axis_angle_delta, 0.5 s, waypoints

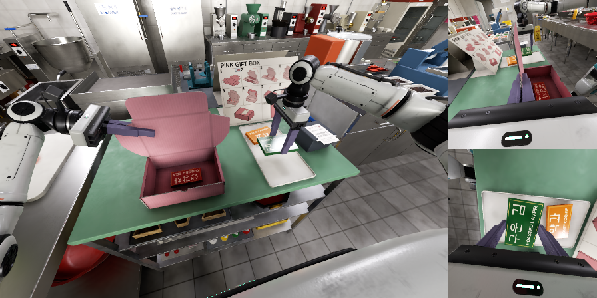R 499 -337 83, 1 0 -100, 100 -7 1, 87. L 556 101 184, -5 -94 -34, -100 5 0, 3. Base. Head -15 46. Camera 147 -22 478, 67 -19 -72, -27 -96 0

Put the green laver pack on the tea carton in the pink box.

right position: -1.9 11.9 4.0; rotation: -0.29 0.92 0.26 0.3; gripper: 7.9
left position: 0.0 0.0 0.0; rotation: -0.77 0.64 -0.07 0.1; gripper: 0.0
base: 0.0 0.0 0.0
head: 0.2 -0.1
